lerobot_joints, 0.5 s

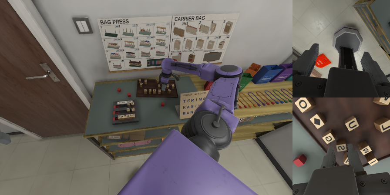R joints 95 89 66 85 -64 -85 -1, 419 -585 67, 0 0 -100, 38 -93 0, 29. L joints 152 41 54 105 99 110 -166, 427 176 406, 0 0 -100, 0 -100 0, 94. Torso joints 776. Head -46 51. Camera 103 -55 686, 44 -45 -78, -72 -69 0
{"right_j1.pos": 95.3, "right_j2.pos": 88.6, "right_j3.pos": 65.8, "right_j4.pos": 85.3, "right_j5.pos": -63.8, "right_j6.pos": -84.7, "right_j7.pos": -1.4, "right_grip.pos": 31, "left_j1.pos": 152.3, "left_j2.pos": 40.8, "left_j3.pos": 53.8, "left_j4.pos": 105.4, "left_j5.pos": 98.6, "left_j6.pos": 110.1, "left_j7.pos": -165.9, "left_grip.pos": 100, "t1.pos": 776.1, "pan.pos": -46.2, "tilt.pos": 51.0}

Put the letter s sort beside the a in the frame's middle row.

{"right_j1.pos": 93.4, "right_j2.pos": 87.0, "right_j3.pos": 63.8, "right_j4.pos": 83.8, "right_j5.pos": -64.5, "right_j6.pos": -79.9, "right_j7.pos": -3.3, "right_grip.pos": 31, "left_j1.pos": 152.3, "left_j2.pos": 40.8, "left_j3.pos": 53.8, "left_j4.pos": 105.5, "left_j5.pos": 98.6, "left_j6.pos": 110.1, "left_j7.pos": -165.8, "left_grip.pos": 100, "t1.pos": 776.1, "pan.pos": -46.2, "tilt.pos": 51.0}
